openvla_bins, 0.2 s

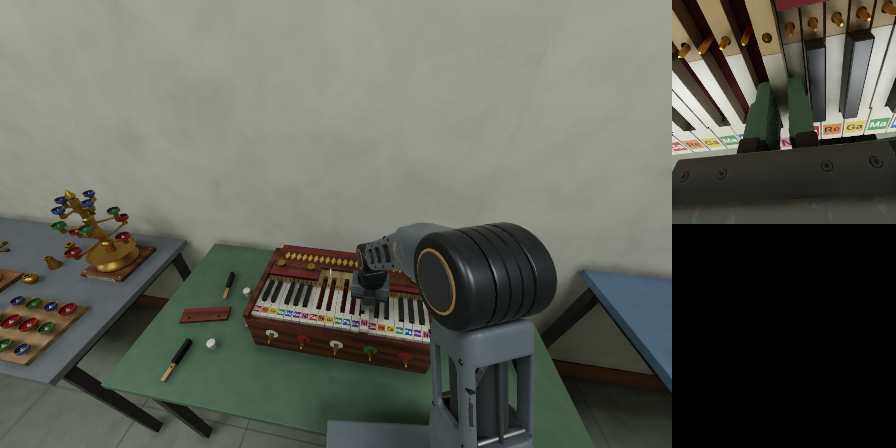R 90 225 702, 0 79 62, 99 10 -13, 11. Base. Camera 792, 0 -79 -62

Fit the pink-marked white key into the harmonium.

128 131 130 128 128 128 1 128 128 128
